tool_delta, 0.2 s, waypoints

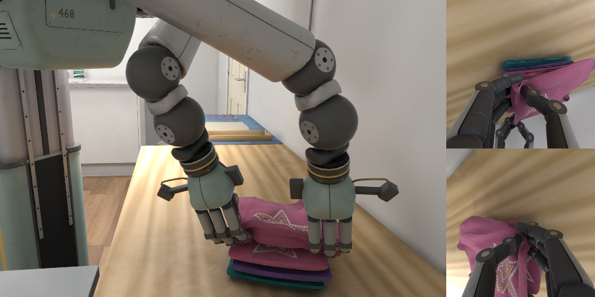R 188 306 526, 19 94 28, -18 31 -93, 1, tips 0 -5 143, 23 1 144, 0 14 148, -23 6 144. L 30 307 560, 40 89 22, 17 -31 93, 4, tips 0 7 143, 23 -5 144, 0 -15 147, -23 -8 145. Base. Camera 398, 1 27 96, 100 -3 0

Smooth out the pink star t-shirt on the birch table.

R499503503500500500499t500510495i500500500m500488495r500499500 L502497503500500500496t500489494i500501500m500510497r500504499 B500500500
